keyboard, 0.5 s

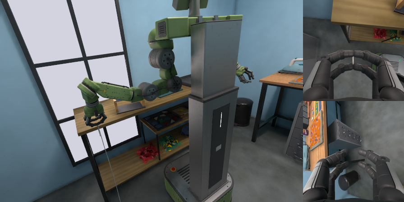R 832 407 1236, 66 72 -23, -75 58 -33, 22, tips 18 -19 147, 18 19 146, -18 19 146, -18 -19 146. L -358 386 698, -24 91 35, 82 0 57, 0, tips 18 5 132, 18 -5 132, -18 -7 132, -18 5 132. Base. Camera 1290, -4 38 92, 99 11 0

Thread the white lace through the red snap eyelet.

R> r1 s1 L> s1 B -66 58 0.0
